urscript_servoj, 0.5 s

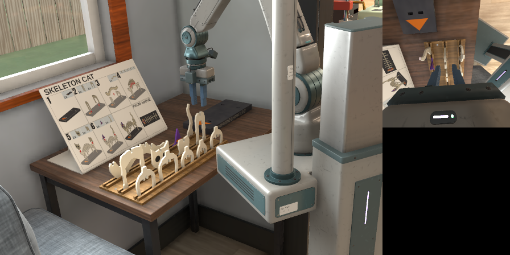R joints -19 16 6 124 -2 40 85, 418 162 925, -1 0 -100, -86 -51 1, 28. Torso joints 489. Base. Camera -898 685 1430, 86 -32 -39, -37 -93 -7
servoj([-0.3349, 0.2815, 0.0982, 2.1660, -0.0336, 0.7056, 1.4849])
rq_move(189)
set_torso([0.489])
set_base([0.000, 0.000, 0.0000])

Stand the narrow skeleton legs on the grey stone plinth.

servoj([-0.3401, 0.2970, 0.0931, 2.1707, -0.0344, 0.6858, 1.5033])
set_base([0.000, 0.000, -0.0001])
